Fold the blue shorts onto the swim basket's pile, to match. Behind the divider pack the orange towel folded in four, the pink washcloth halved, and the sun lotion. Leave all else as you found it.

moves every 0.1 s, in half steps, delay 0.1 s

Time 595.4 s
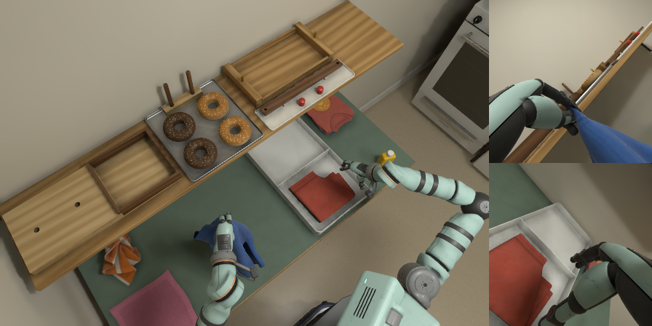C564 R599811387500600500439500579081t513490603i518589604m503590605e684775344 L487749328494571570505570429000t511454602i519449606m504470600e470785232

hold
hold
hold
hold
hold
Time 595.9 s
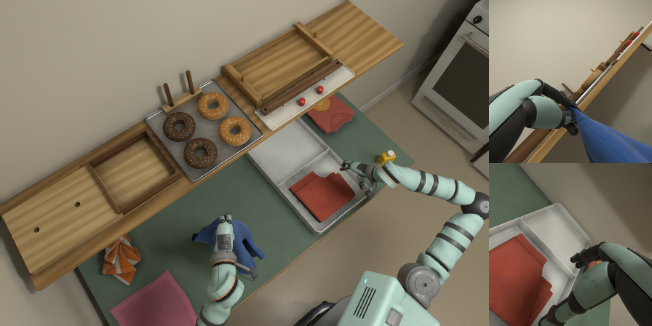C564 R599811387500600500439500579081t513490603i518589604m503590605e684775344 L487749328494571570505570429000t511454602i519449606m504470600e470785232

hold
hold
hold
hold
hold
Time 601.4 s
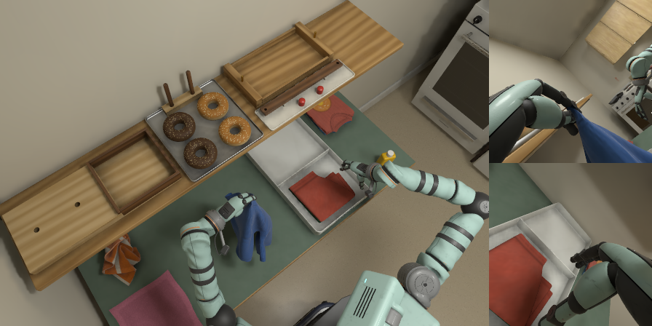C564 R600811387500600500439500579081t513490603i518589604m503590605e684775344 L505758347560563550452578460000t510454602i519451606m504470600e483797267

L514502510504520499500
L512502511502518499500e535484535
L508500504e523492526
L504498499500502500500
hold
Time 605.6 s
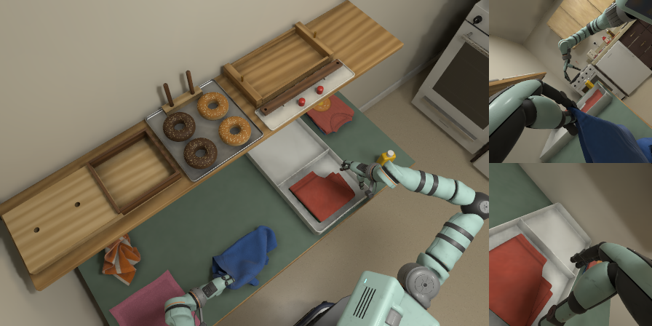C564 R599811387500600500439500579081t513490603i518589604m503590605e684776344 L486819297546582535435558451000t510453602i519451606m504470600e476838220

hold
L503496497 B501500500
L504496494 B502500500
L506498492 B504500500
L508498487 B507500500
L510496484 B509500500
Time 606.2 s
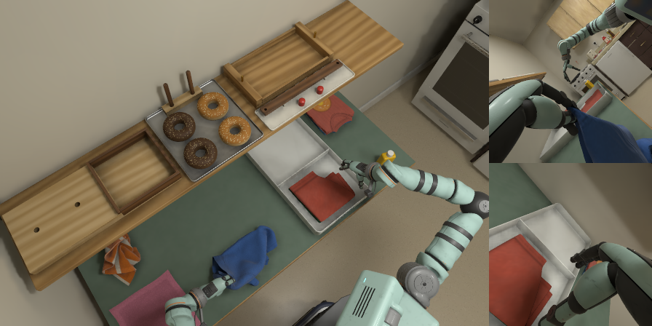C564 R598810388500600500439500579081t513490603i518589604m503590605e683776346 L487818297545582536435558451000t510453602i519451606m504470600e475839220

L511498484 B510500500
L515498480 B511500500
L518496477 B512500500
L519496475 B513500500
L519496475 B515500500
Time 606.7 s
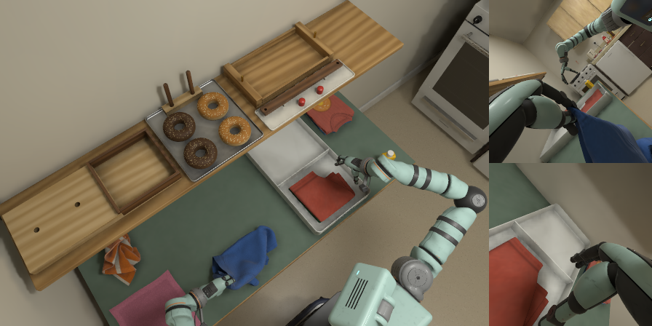C564 R594811393500600500439500579081t513490603i518589604m503590605e679776351 L487818297545582536435558451000t510453602i519451606m504470600e472840220

L519498475 B516500500
L519498475 B516500500
L518498473 B515500500
L520496470e508510485 B515500500
L520496472 B515500500
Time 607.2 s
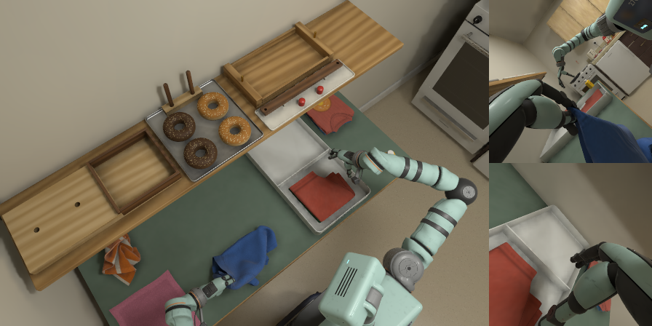C564 R589811400500600500439500579081t513490603i518589604m503590605e674776358 L487819297545582536435558451000t510453602i519451606m504470600e469843220

L518498477 B515500500
L516498478 B514500500
L516498478 B512500500
L516496478 B511500500
L515496480 B510500500
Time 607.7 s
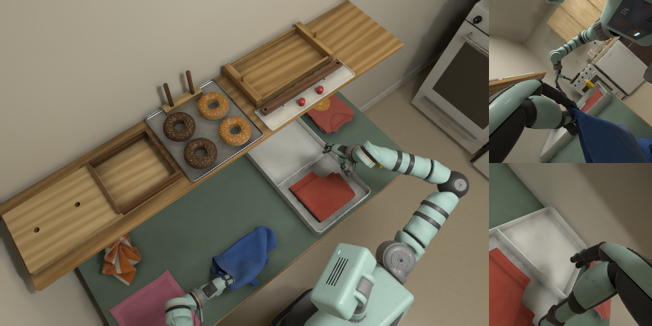C564 R585811406500600500439500579081t513490603i518589604m503590605e669776363 L487819297545582536435558450000t510453602i519451606m504470600e466844221

L510496486 B508500500
L507498489 B506500500
L506496492 B504500500
L504496494 B503500500
hold
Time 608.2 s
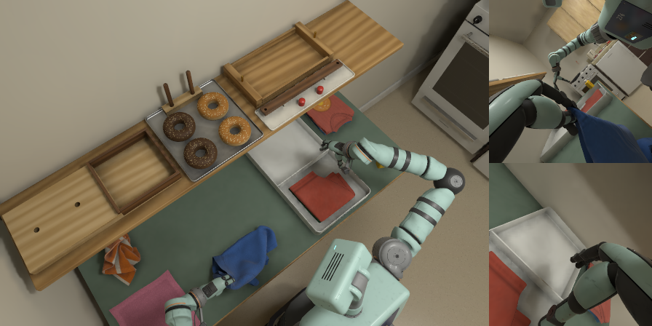C564 R583811409500600500439500579081t513490603i518589604m503590605e667776366 L487818297545582536435558451000t510453602i519451606m504470600e465844221

hold
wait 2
R499498496499500503500
R488498489494502506500
R473500477485502513500
R458500463478504522500
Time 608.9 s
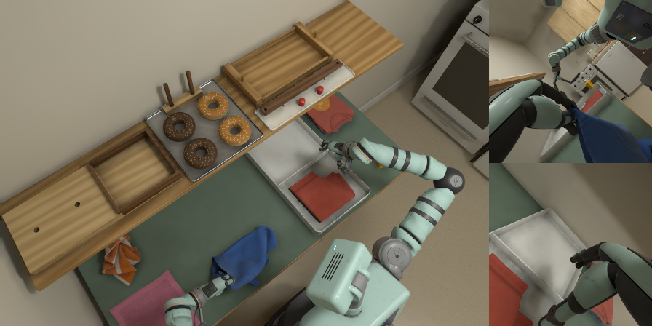C564 R581811407497600497440501580081t513490603i518589604m503590605e667776367 L487818297545582535435558451000t510453602i519451606m504470600e465844221

R446498451468508530500
R435496437455512536500
R427490427444516542500
R422480416432520543500
R418468411418526544500
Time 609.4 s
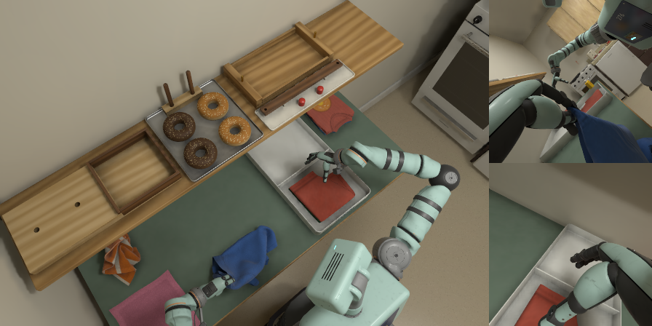C564 R562810389465585460447517583081t513490603i518589604m503590605e663775370 L486819297546582535435558451000t510453602i519451606m504470600e465844221

R418456411404532542500e474494517
R422446416391538538500
R426436428378542532500
R432436447367544523500
R439442468357548514500e467500521
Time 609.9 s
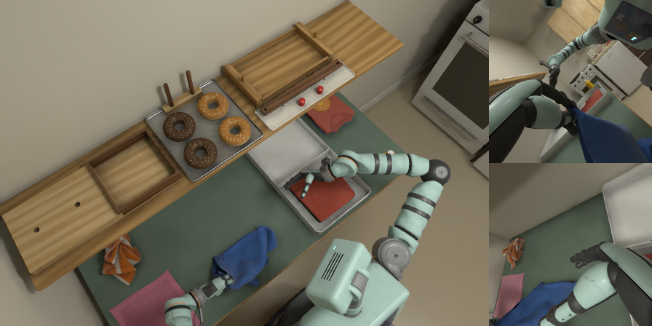C564 R539794366426504432458575551081t513490603i518589604m503590605e655775375 L486818297546582536435558451000t510453602i519451606m504470600e465845221

R445454487348550506500e465500520
R451476504343552497500
R459502518340552488500
R468528525340552481500
R478550524345554478500
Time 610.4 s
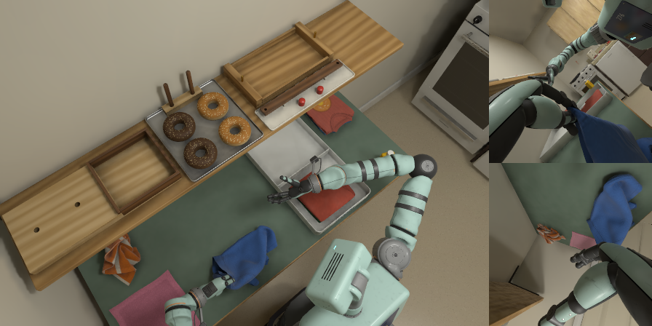C564 R525787369408464516461571442081t513490603i518589604m503590605e646776380 L486819297546582536435558451000t510453602i519451606m504470600e465844221

R492566520355558474500
R504578513364560471500
R516580505374560470500
R524576496385560471500
R532570487400558470500
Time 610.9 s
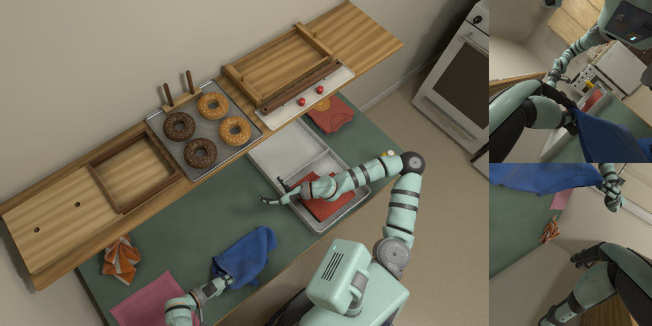C564 R525810375437549560427489433081t513490603i518589604m503590605e639777383 L486819297546582536435558451000t510453602i519451606m504470600e465844221

R538562481412556470500e485504505
R539552477423552471500e489506506
R537544473434546471500e487504504
R535536472445540474500e491500503
R532526470455534477500e488502502
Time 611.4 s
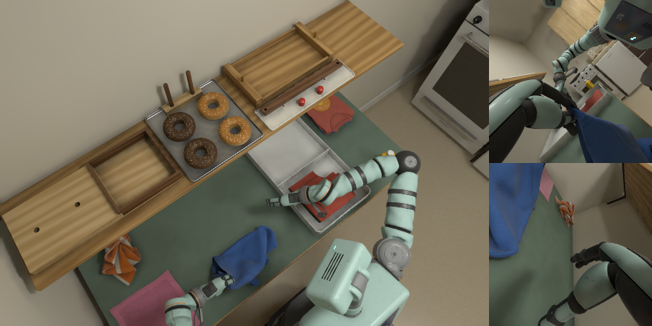C564 R536827368482596524402484490081t513490603i518589604m503590605e636778384 L486819297546582536435558451000t510453602i519451606m504470600e465845221

R527518474466528480500e489506504
R521510480476520485500
R515506487484512490500
R508502493492506494500
hold
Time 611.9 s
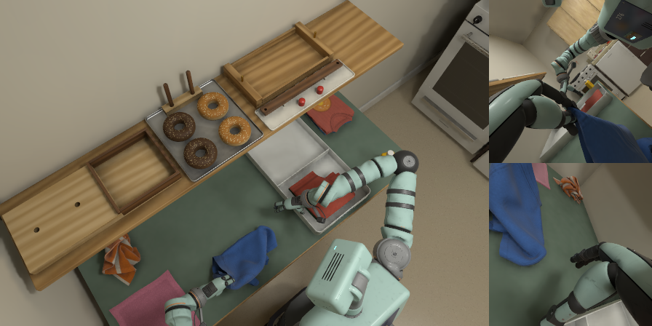C564 R542832362499600501401499512081t513490603i518589604m503590605e635778384 L486819297546582536435558451000t510453602i519451606m504470600e465844221

hold
hold
R462500487502494499500t500501500i500499500
R421504478501490497500t500509503i500494502m500497501
R405506474501488496500t500502501i500499501m500498500
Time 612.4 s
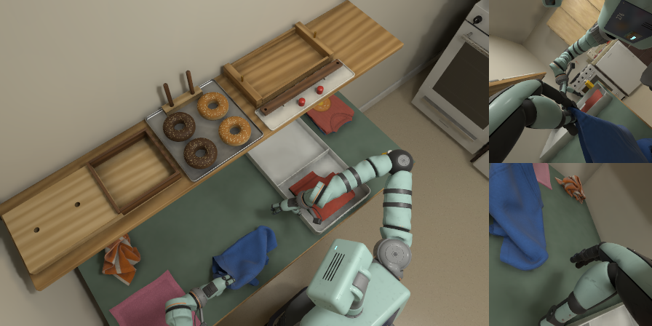C564 R534833360502600500400502509081t513492604i518587605m503589605e625778386 L487818297545582535435558451000t510453602i519451606m504470600e465844221

R406506472501488496500t500505501i500494501m500495500
R408506471499488498500i500497500
R410504471499488498500t500505500i500498500m500496500
R411504473501488497500i500502499m500495500
R409506473501488497500t500503500i500500499
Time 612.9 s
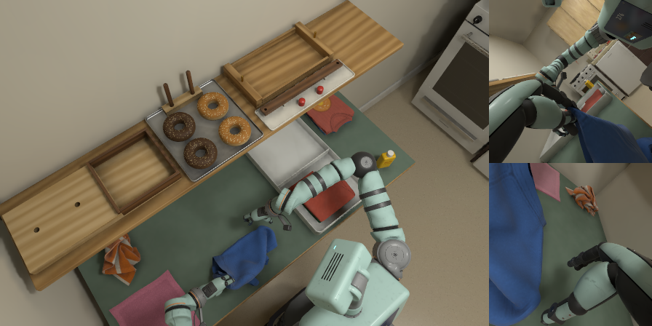C564 R509835352507600500400507498070t513498605i518579607m503583605e596781383 L486819297545582535435558451000t510453602i519451606m504470600e465844221

R407506474499488498500t500504500i500497499m500495500
R411506473500490500500i500508498m500495500
R434510471502492499500i500507498m500499500
R456514470503496497500t500513500i500499500m500496500
R465516470501498496500t500501500i500500499m500498500
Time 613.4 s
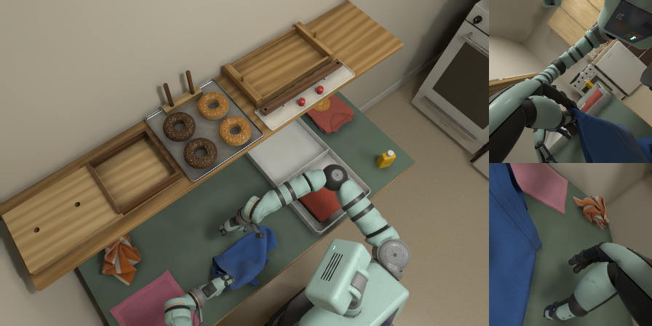C564 R488839344511599502401511489064t513504605i517583606m504578605e575786373 L486819297546582535435558451000t510453602i519451606m504470600e465844221

R467516469501498496500t500501500i500495500m500497500
R467518469501498497500t500501500
R464518468501498497500t500512499i500495501m500496499
R465516470501498496500t500499500i500500499m500498500
R469514470501498496500i500498499
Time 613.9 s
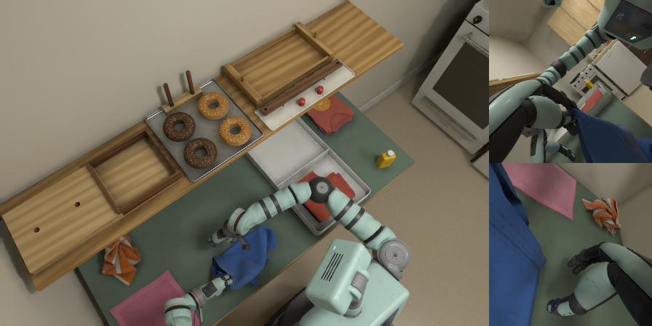C564 R478844335516599502402516487050t513512605i517577606m504573605e563790363 L486819297546582536435558451000t510453602i519451606m504470600e465844221

R483508480t500493500
Rt500498500i500499500
Rt500499500i500497500
hold
hold
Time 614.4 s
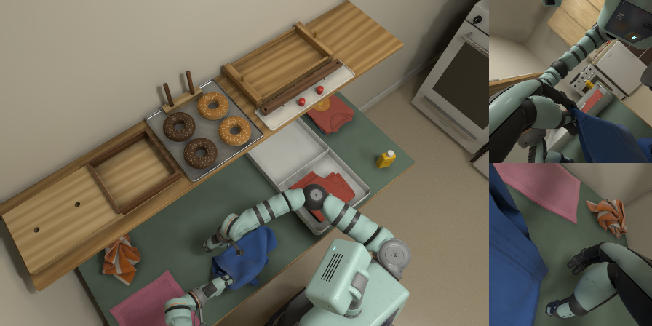C564 R475846332517599503402517487056t513505605i517574605m504573605e560791360 L486819297546582536435558451000t510453602i519451606m504470600e465844221

hold
hold
R504496501
hold
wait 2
R497514491501498497500i500498500m500499500
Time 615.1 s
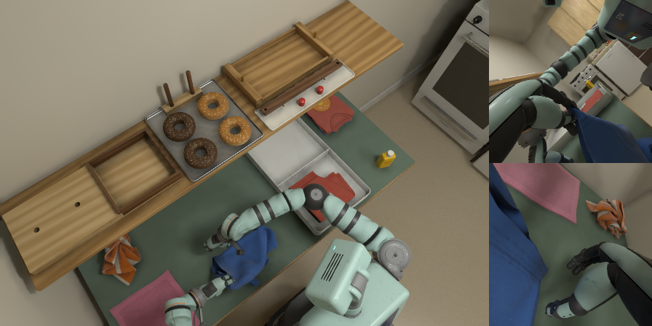C564 R475846333517599503402517487055t513505605i517574605m504573605e560791360 L486819297546582536435558451000t510453602i519451606m504470600e465844221

R487530481501496496500t500506500i500495500m500497500
R484536478501496496500t500501500i500498500m500499500
R487536479501496496500t500509499i500494500m500496499
R495534485t500498500i500502500m500501500e485520480
R503528491
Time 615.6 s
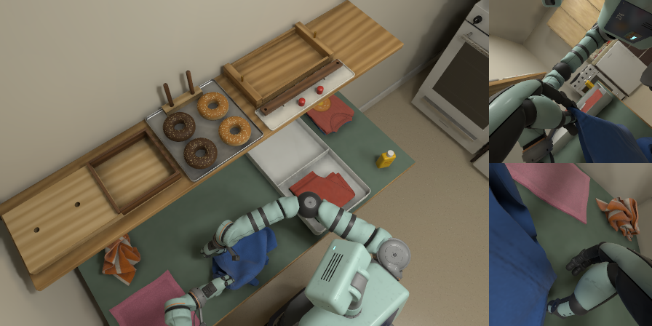C564 R472855328521598504404521484047t513510605i517569605m504571605e555797354 L486819297546582536435558451000t510453602i519451606m504470600e465844221

R507526496t500495500
R507524496
R505514496
hold
hold
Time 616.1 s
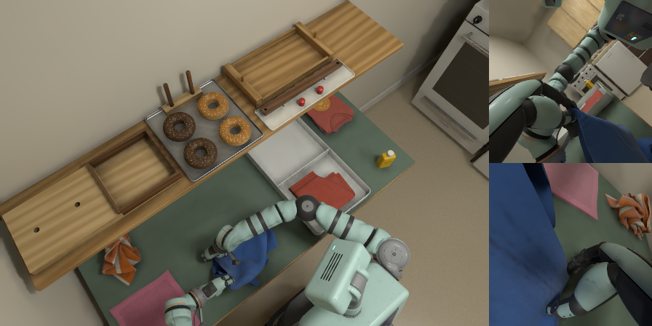C564 R472861327521598504404521484054t513506605i517572605m504572605e554800354 L486819297546582536435558451000t510453602i519451606m504470600e465844221

Rt500503500i500497500m500497500
Rt500508500i500491500m500492500
Rt500512500i500488500m500488500
Rt500511500i500488500m500488500
Rt500511500i500495500
Rt500503500i500495500m500494500
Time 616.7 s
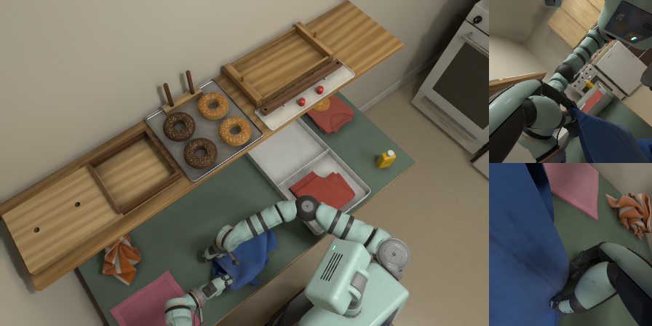C564 R472861327521598504404521484031t513517605i517560605m504560606e554800354 L486819297546582536435558451000t510453602i519451606m504470600e465844221

Rt500504500
Rt500506498i500495499m500497499
Rt502522493i500487496m500493497
Rt504533486i499479492m500488495
Rt504530486i499480492m500489496
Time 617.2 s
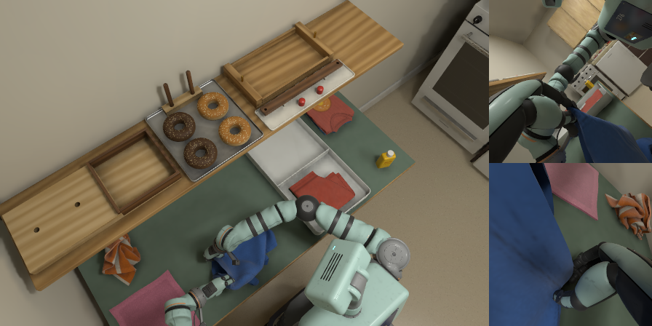C564 R472861327521598504404521484008t513531602i517550603m504553604e554800354 L486819297546582536435558451000t510453602i519451606m504470600e465844221

Rt503522488i500484493m500491497
Rt504522488i501483493
Rm501493498
Rt505524487i502481492m501492498
Rt504524486i500479490m501494498
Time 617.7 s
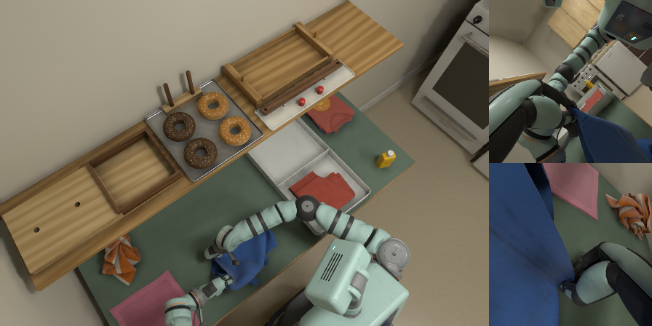C564 R472861327521598504404521484000t514537601i517548604m504543601e554800354 L486819297546582536435558451000t510453602i519451606m504470600e465844221

Rt504524486i499478489m500496499
Ri497477489m500496499
hold
Rt504523486i498476488m500496498
Rt504523486i497475488m500496498
hold
Ri498474487m501496498
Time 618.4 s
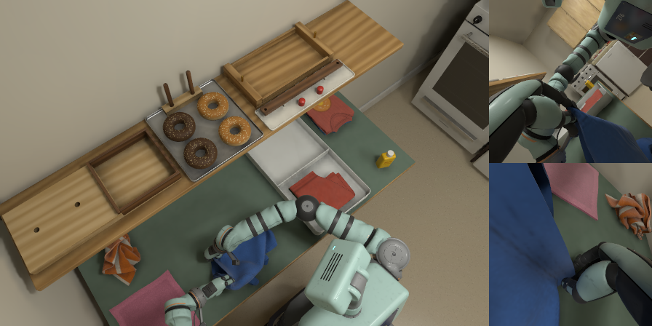C564 R472861327521598504404521484000t513541600i518549605m503539601e554800354 L486819297546582536435558451000t510453602i519451606m504470600e465844221

Rt505524485
Rm501496498
hold
hold
hold
R518478509501506504500 L500480500500494500500
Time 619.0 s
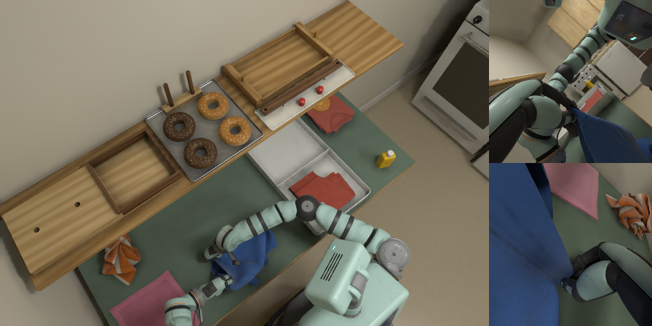C564 R472861327521598504404521484000t514540601i519548606m506539601e554800354 L486819297546582536435558451000t510453602i519451606m504470600e465844221

R529458518501510508500 L499464503498488501500
R535450522501512510500 L499460504498486501500
R535450522503512509500 L497462505500486500500
R534450520503512509500 L497462505500488500500
R533450518503512509500 L497464505498488501500
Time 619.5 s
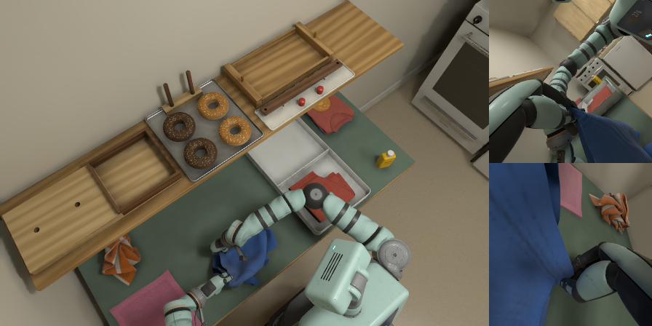C564 R479850332513599504401513494000t514540601i519548606m505538601e564789364 L485810299541582539441557443000t510453602i519451606m504470600e462839221

R533450518503512508500 L497466505499486503500
R535450516501512508500 L499466504501486502500
R535448516501512510500 L502466506500486500500
R535448516503512509500e539456515 L503466508498486501500
R535448516503512509500 L503468508498486501500
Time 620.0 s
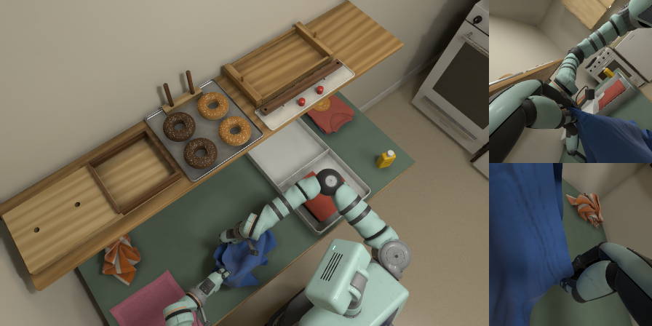C564 R487839337505600505400504504000t514540601i519548606m505538601e572780370 L484802300536583543447556436000t511453602i519451606m504470600e459833221

R536450513503512508500 L503468508500486500500
R536450513503512508500 L503468508500486500500e490480508
R537450515503512509500 L503468508500486500500e491478505
R537450515503512509500 L503470508499488503500e492474503
R535448511503512509500 L506470506499488503500
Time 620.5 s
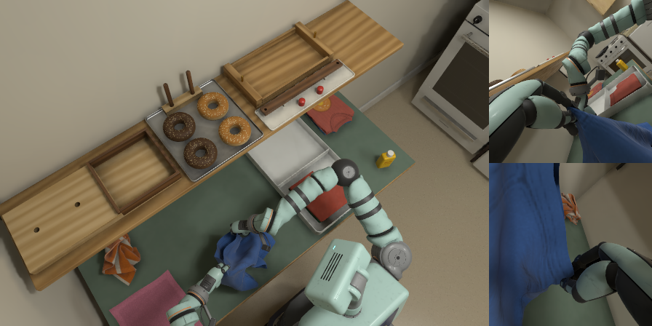C564 R497824342495600508402494517000t514540601i519548606m505538601e586767374 L483794303529584546457555429000t511453602i519451606m504470600e456824221

R537450511503512509500 L507472508500486500500
R537450511501512508500 L505472509500486500500
R537450509501512508500 L506472511498486501500
R537450509503512509500 L508472510498486501500t507472481
R537450509503512509500m499496498 L509474510501486502500
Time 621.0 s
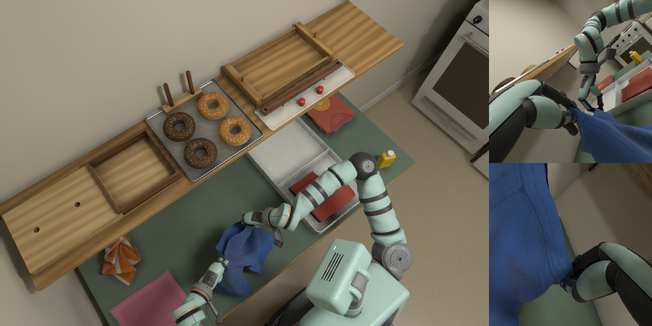C564 R506811345487599510405485528000t514540601i519548606m505538601e598759374 L484787306523585548466553423000t511453602i519451606m504470600e454815220

R536450507503512509500 L509474510501486502500
R536448507503512509500t504525484 L510474511500486500500
R538448506503512509500 L511476513498488501500
R538450506503512508500 L513476513498488501500
R537450505503512508500 L513476513500486500500
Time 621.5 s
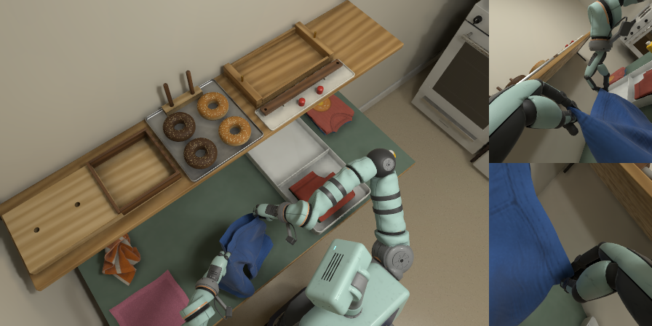C564 R515797348479597515411475538000t514540601i518549606m505538601e609752372 L485781310516585550475552418000t511453602i519451606m504470600e454804220

R537448503503512509500m499496498 L515478514500486500500
R537448503503512509500 L515478514499486503500
R537450503503512509500i498474486 L517478513499486503500
R537450503503512509500t504526484i498473486 L517478513500486500500
R536450501503512509500 L517478513500486500500
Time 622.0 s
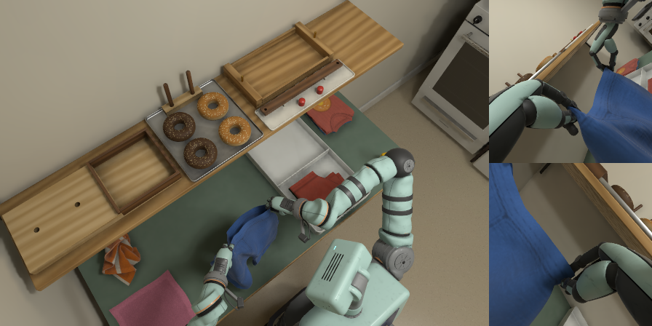C564 R524784349472594520419466547000t513540601i518549606m503536600e620747369 L489775314508586550486551415000t511453602i519451606m504470600e455791219

R536450501501512510500 L518478515500488500500
R535450499501512510500i498472485m501497499 L518478517500488500500
R534452499503512509500t505526483 L520482515500488500500
R523470499i497471485 L513488508501492502500
Rm501497498 L507492502
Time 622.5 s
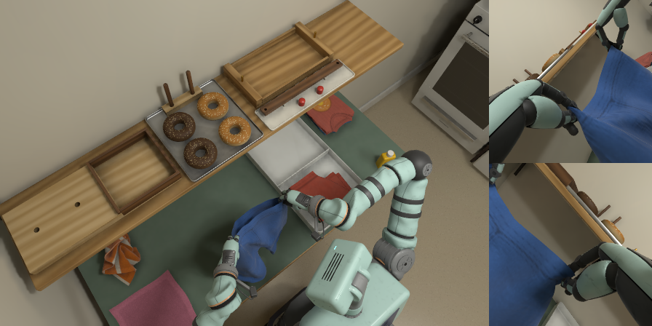C564 R533771350466591525428458555000t513541601i518550606m503535601e629744365 L493771318503586550496550414000t511453602i519451606m504470600e455783224

hold
hold
Ri496471485
hold
R504496499
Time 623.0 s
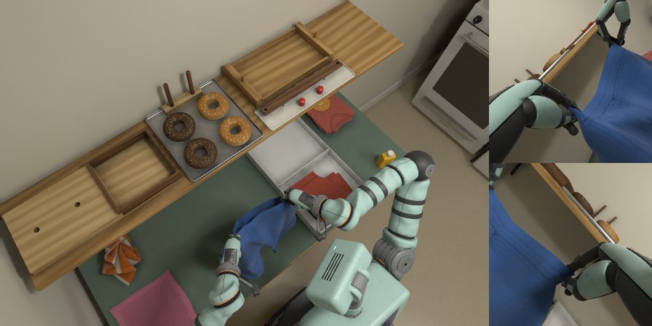C564 R533771350467591525428458555000t513542601i519549606m504534600e629744365 L493771319502586550496550414000t511453602i519451606m504470600e455783225

L504498499
Rt505525483
hold
hold
hold
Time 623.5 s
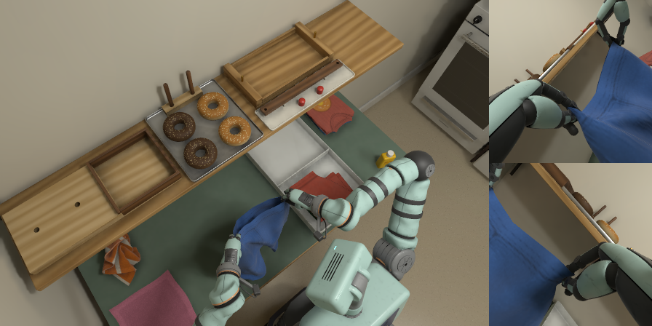C564 R533771350467591525428458555000t513542601i519549606m504534600e629744365 L493771319502586550496550414000t511453602i519451606m504470600e455783225

hold
hold
hold
hold
hold
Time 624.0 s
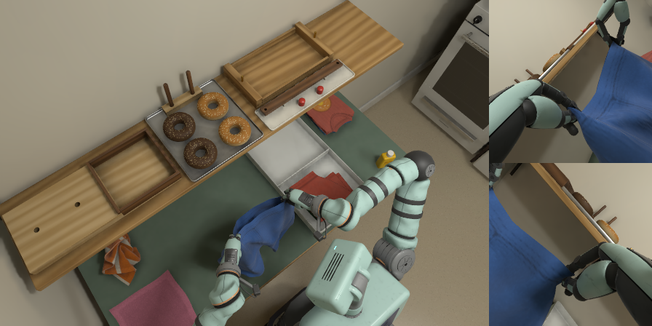C564 R533771350467591525428458555000t513542601i519548606m504534599e629744365 L493771319502586550496550414000t511453602i519451606m504470600e455783225

hold
hold
hold
hold
hold
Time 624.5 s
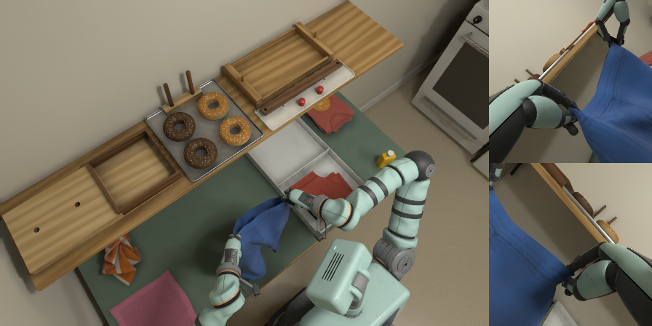C564 R533771350467591525428458555000t513542601i519548606m504534599e629744365 L493771319502586550496550414000t511453602i519451606m504470600e455783225

hold
hold
hold
hold
hold
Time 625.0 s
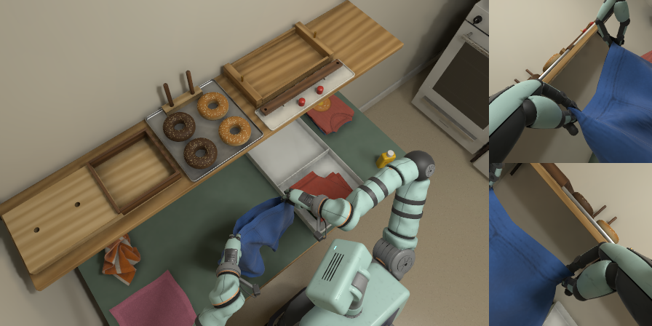C564 R533771350467591525428458555000t513542601i519548606m504534599e629744365 L493771319502586550496550414000t511453602i519451606m504470600e455783225

hold
hold
hold
hold
hold
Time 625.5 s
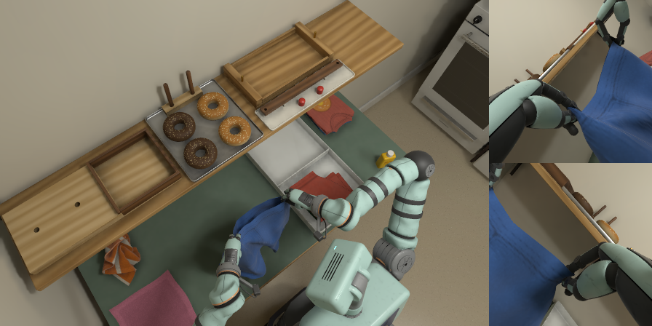C564 R533771350467591525428458555000t513542601i519548606m504534599e629744365 L493771319502586550496550414000t511453602i519451606m504470600e455783225

hold
hold
hold
hold
hold
